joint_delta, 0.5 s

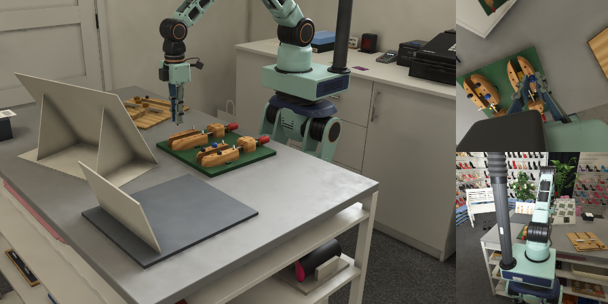R joints 0 40 -2 88 2 52 5, 582 -17 104, -1 0 -100, -14 -99 0, 16. Torso joints 429. Base. Camera 1462 1218 638, -61 -68 -40, -75 66 1

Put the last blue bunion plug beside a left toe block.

R458550520430489521501492 B500500500
